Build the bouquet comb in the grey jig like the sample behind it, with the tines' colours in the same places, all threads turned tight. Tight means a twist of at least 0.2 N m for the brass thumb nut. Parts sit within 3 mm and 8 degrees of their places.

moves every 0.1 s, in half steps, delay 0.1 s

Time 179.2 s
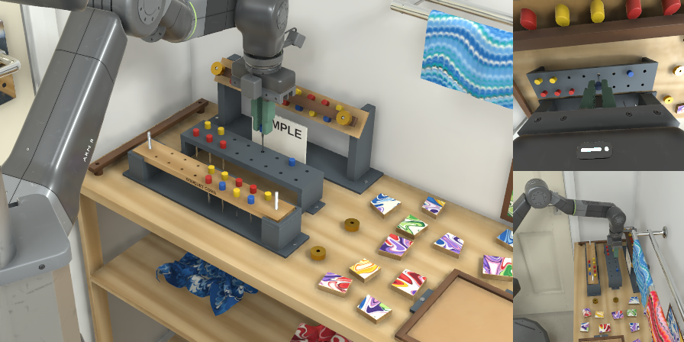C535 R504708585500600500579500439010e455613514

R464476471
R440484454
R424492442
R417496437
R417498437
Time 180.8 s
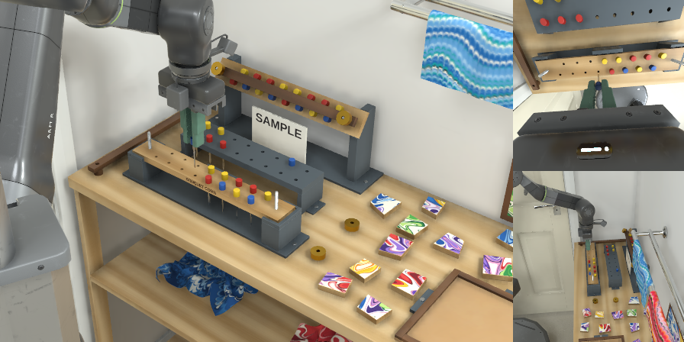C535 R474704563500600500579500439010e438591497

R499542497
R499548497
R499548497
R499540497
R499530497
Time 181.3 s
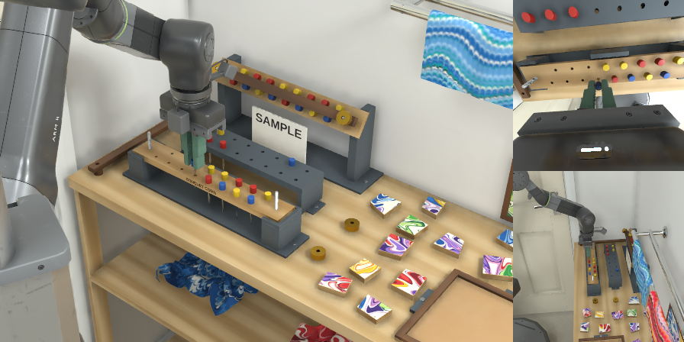C535 R474716563500600500579500439010e440596502

R499516497
hold
hold
R499498497500500500510
R499498497500500500509
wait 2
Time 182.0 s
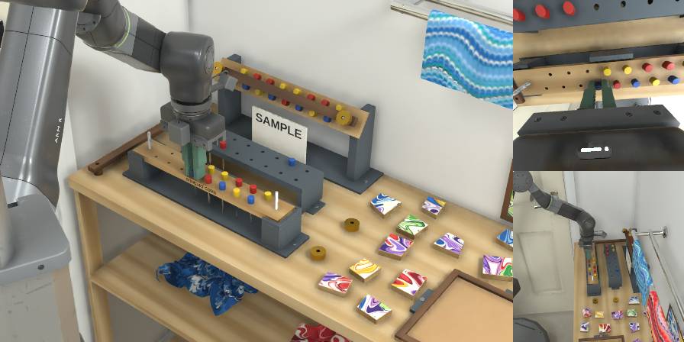C535 R474720563500600500579500439010e440598505

hold
hold
R500490500
R501474498
R502468505
R509476521
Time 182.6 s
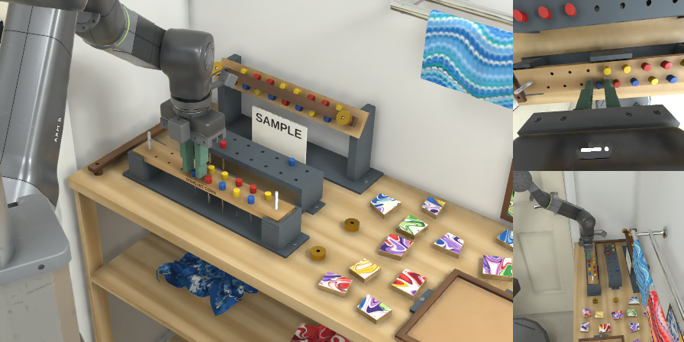C535 R474718563500600500579500439019e440597503

R519488541
R527494559
R530498569
R531498571
R527500564
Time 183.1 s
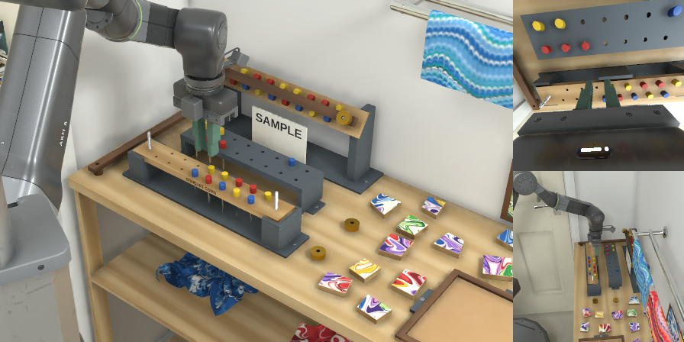C535 R480715575500600500579500439019e443603509

R523506553
R516512536
R510516519
R504520508
R499524502
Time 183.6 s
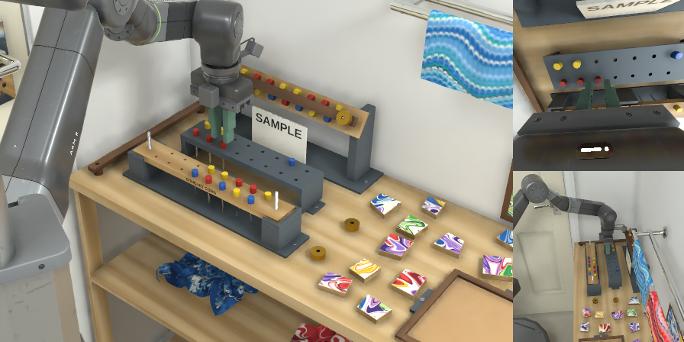C535 R486717588500600500579500439019e446613517

R499522497
hold
hold
hold
hold
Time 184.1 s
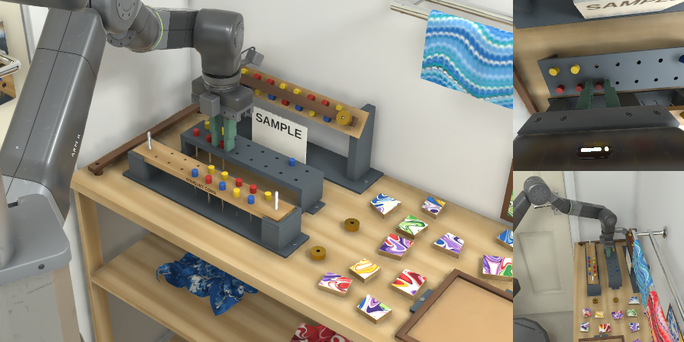C535 R486722588500600500579500439019e447615519

R499498497500500500480
hold
hold
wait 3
R499494497
R499474497
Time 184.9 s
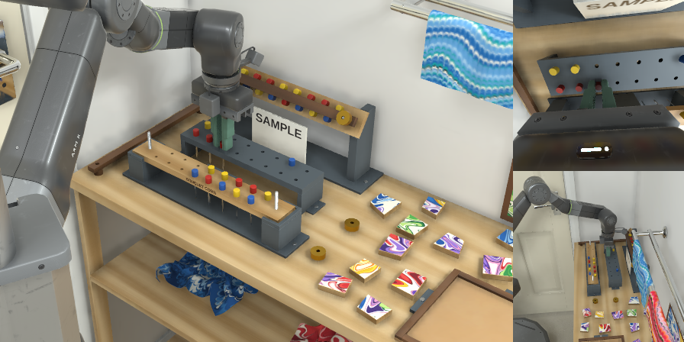C535 R486722588500600500579500439010e447615519

R498452499
R500430500
R499422497
R496434492
R493458485
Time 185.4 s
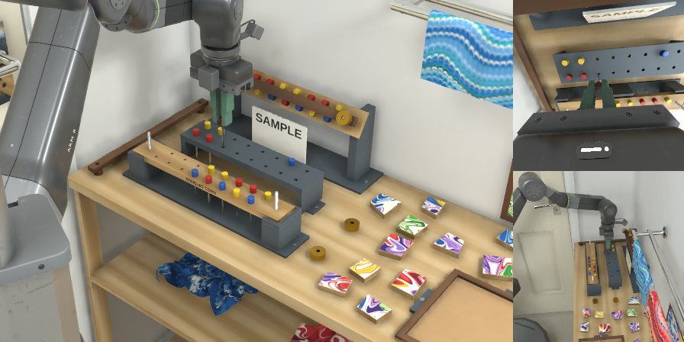C535 R486706588500600500579500439010e445609515

R480478467
R468486448
R461490432
R460496430
R469502446
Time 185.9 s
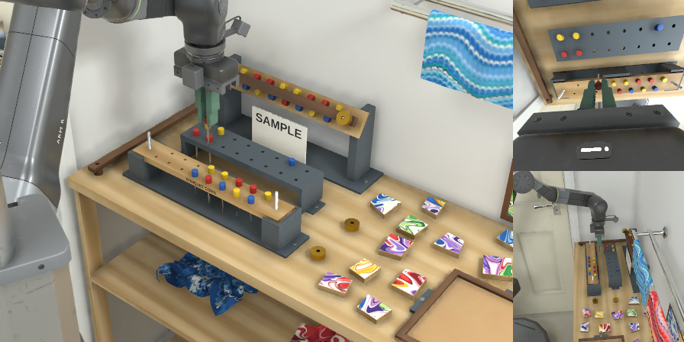C535 R478702576500600500579500439010e441599506

R482504468
R493502485
hold
hold
hold
R499512497
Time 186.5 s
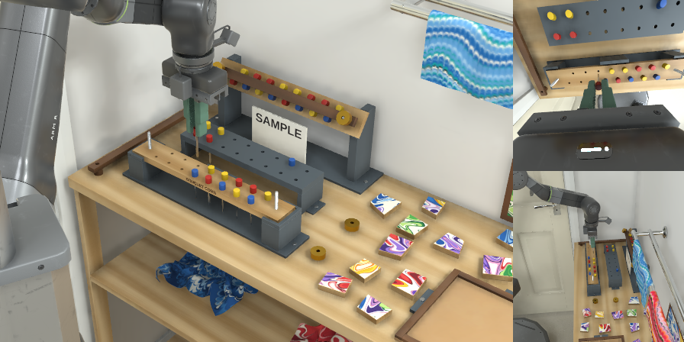C535 R475703570500600500579500439010e439594501

R499528497
R498538499
R498540499
R499546497
R499548497
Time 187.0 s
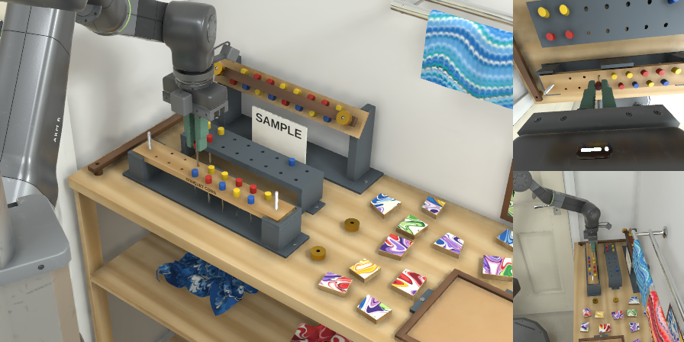C535 R475712571500600500579500439010e440597504

R501540498
R501530498
R499516497
hold
hold
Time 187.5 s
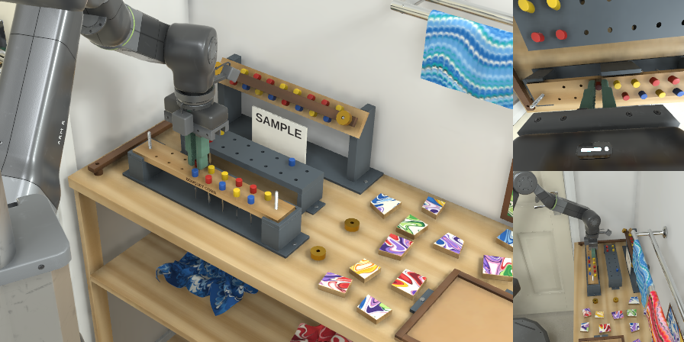C535 R475720570500600500579500439010e441601509

R499498497502500501510
R499498497502500501509
hold
hold
hold
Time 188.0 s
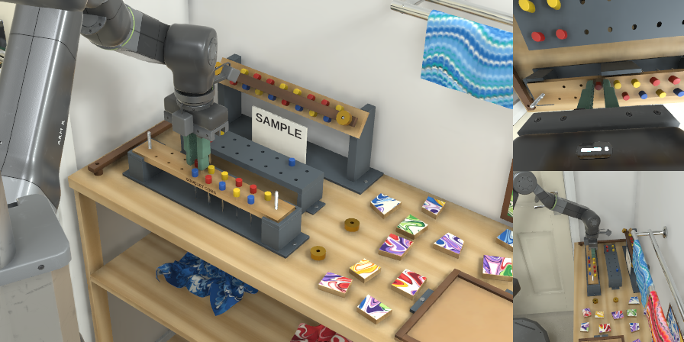C535 R475720570500600500579500439019e441601508

R501498498
R501490498
R501476498
R502468507
R506474524
R514486548
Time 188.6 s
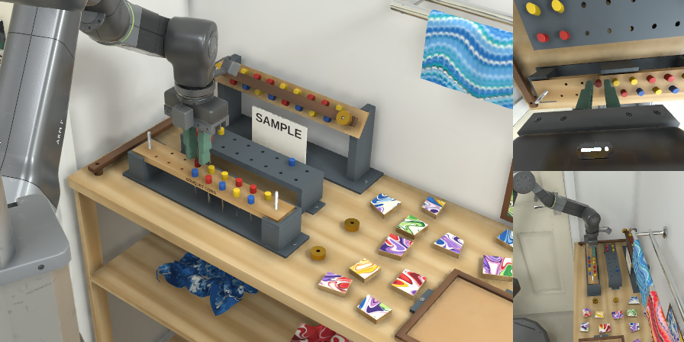C535 R475716571500600500579500439019e441600507

R521494570
R523498581
R524498584
R521502574
R518506560
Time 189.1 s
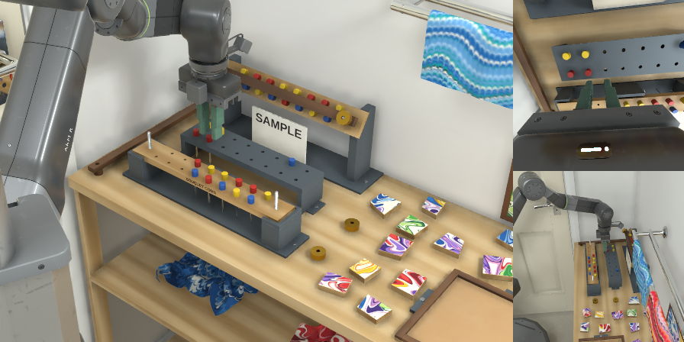C535 R481715590500600500579500439019e444612517

R512510541
R507516522
R503520510
R501524503
R500522500
